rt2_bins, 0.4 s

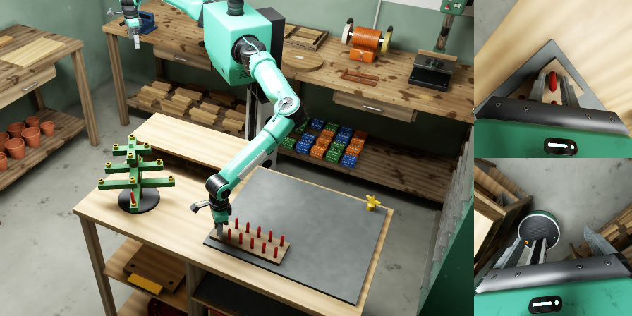R 462 -279 368, 0 0 -100, 0 -100 0, 110. L 440 743 55, 0 0 -100, -18 -98 0, 28. Base. Camera 881 1820 1319, -33 -71 -62, -91 41 2

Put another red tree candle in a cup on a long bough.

0 128 128 128 128 128 128 0 128 128 128 128 128 130 244 128 128 128
